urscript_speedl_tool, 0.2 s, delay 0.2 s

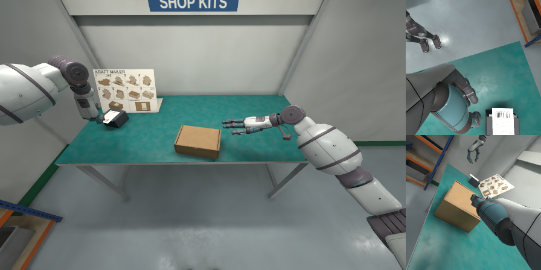R 223 556 493, -21 97 14, -91 -24 33, 35, tips 73 128 91, 38 177 120, 6 189 126. L -548 440 561, -28 70 66, -14 -71 69, 20, tips 22 -39 152, 30 -78 153, 6 -81 154. Base. Head 0 48. Camera 1456, 0 74 67, 100 0 0

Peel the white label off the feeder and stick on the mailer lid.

speedl(in_tool([0.000, 0.000, 0.000, 0.00, 0.00, 0.00]), a=5) # right
rq_move(181) # right
set_thumb([0.000, 0.000, 0.000]) # right
set_index([0.000, 0.000, 0.000]) # right
set_middle([0.000, 0.000, 0.000]) # right
speedl(in_tool([0.071, -0.035, 0.135, -0.30, -0.27, 0.56]), a=5) # left
rq_move(195) # left
set_thumb([0.000, 0.000, 0.000]) # left
set_index([0.000, 0.000, 0.000]) # left
set_middle([0.000, 0.000, 0.000]) # left
set_base([0.000, 0.000, 0.00])
set_head([0.00, 0.00])
